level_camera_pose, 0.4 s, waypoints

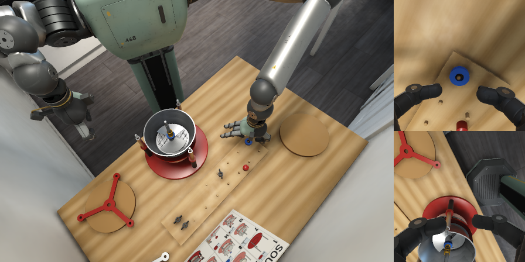R -360 590 308, 0 100 1, -38 -1 92, 29, tips 0 -24 129, 23 99 133, 0 22 131, -23 100 132. L 146 831 356, 0 100 0, 95 0 -31, 40, tips 0 30 128, 23 -100 131, 0 -28 130, -23 -102 129. Base. Camera 873, -6 90 43, 100 7 0
R410647327500600501462499592029t500500500i500500500m500500500r500500500 L537708339500600500595500469040t500500500i500500500m500500500r500500500 B500500500

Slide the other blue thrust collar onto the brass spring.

R410647327500600501462499593029i500505495r500504496 L536717339500600500595500469039i500497497r500501501
